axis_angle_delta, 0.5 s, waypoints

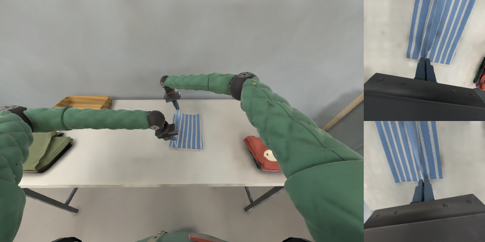R 899 37 874, -20 -35 -92, 3 93 -36, 3. L 601 50 874, 23 -35 -91, -3 -93 35, 2. Base. Head 0 42. Camera 149 4 1431, 73 0 -68, 0 -100 0

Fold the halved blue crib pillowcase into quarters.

right position: 0.1 1.3 -2.5; rotation: -1.00 -0.09 -0.01 2.8; gripper: 0.5
left position: 0.1 1.5 -2.6; rotation: -0.99 -0.03 -0.16 2.9; gripper: 0.0
base: 0.0 0.0 0.0
